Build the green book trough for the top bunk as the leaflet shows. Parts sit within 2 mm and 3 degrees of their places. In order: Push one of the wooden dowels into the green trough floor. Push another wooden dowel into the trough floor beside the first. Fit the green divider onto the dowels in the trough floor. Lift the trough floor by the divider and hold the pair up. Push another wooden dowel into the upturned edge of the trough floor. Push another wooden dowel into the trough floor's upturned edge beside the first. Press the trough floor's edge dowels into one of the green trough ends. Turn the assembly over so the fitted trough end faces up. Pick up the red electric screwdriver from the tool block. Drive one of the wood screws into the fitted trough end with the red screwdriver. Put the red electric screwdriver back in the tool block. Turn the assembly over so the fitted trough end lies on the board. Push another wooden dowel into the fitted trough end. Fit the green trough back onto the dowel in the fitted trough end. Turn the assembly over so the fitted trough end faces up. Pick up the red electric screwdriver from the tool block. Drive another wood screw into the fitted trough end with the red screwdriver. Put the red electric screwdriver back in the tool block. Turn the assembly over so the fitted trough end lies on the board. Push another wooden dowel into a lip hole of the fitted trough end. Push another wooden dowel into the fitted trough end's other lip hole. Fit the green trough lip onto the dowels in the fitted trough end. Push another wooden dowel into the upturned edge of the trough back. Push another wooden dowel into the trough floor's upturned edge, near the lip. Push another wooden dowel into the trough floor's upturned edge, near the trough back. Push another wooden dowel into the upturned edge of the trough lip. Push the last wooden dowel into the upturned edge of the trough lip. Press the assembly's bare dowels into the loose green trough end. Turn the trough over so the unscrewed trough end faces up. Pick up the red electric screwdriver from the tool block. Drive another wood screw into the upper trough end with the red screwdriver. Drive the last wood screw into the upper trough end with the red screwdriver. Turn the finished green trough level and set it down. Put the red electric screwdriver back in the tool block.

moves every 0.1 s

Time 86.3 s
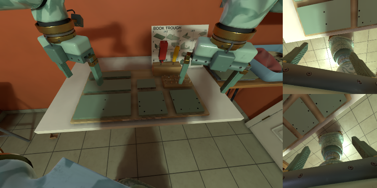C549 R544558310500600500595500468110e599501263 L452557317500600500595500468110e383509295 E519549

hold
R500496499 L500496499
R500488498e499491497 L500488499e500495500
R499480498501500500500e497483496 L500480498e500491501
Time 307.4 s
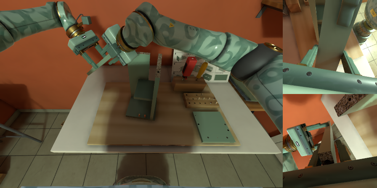C550 R464559348434564539556576468020e568537308 L453571354556577468450500414060e407524301 E500550

hold
hold
hold
hold
L500500499500500500510
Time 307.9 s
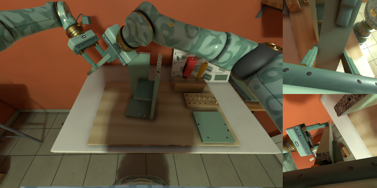C550 R464559348435565539556576468015e568537308 L453571354556576467450500414060e407524301 E500550

hold
hold
hold
L497494501
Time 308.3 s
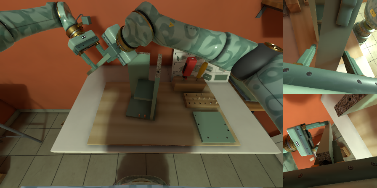C550 R464559348435565539556576468015e568537308 L453571354556576467450500414070e407524301 E500550

L488482506
R502497495499502500500 L484477509
R506492485496507498500 L490485506
R509489477492512496500
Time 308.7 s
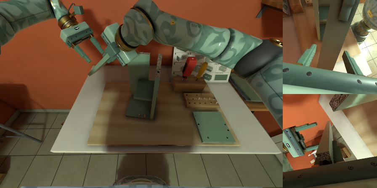C550 R465558345437567540556575463015e568535307 L448564357556576467450500413070e411522302 E500550

R510492472490514495500
R510497471489514495500
R510501473490514496500 L500499499
R510502475490514496500
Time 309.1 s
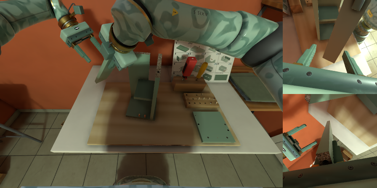C550 R469557333453578541549562439015e567527307 L448564357556576467450500414070e411522303 E500550

R510503476489514495500
R510504478489514495500
R510504480490514496500
R510504482490514496500
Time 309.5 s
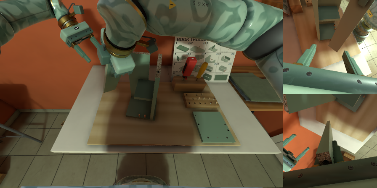C550 R474558324467587536538548421015e564521306 L448564357556576467450500414070e411522303 E500550

R510504483490514495500
R510504484490514495500 L505503494500500498465
R511504485490514495500e494499500 L516510482497497492500
R512504485489514495500 L527515471495494486500
